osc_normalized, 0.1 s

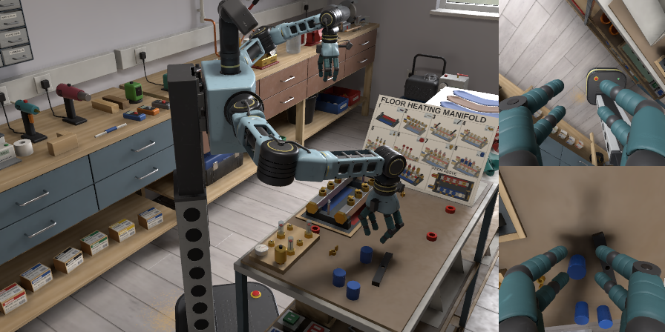R 402 -465 90, 0 1 -100, 57 -82 -1, 32, tips 19 -24 131, 19 24 131, -19 24 131, -19 -24 131. L 463 281 311, 0 0 -100, 0 -100 0, 41, tips 19 28 131, 19 -28 131, -19 -28 131, -19 28 131. Base. Camera -103 -1535 889, 12 88 -46, 99 -15 -2

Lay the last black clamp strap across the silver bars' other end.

[-0.027, -0.104, -0.027, -0.004, -0.004, 0.100, 0.43, 0.000, 0.000, 0.000, 0.000, 0.000, 0.000, 0.000, 0.000, 0.000, 0.000, 0.000, 0.000, 0.000, 0.000, 0.000, 0.000, 0.000, 0.000, 0.27, 0.000, 0.000, 0.000, 0.000, 0.000, 0.000, 0.000, 0.000, 0.000, 0.000, 0.000, 0.000, 0.000, 0.000, 0.000]
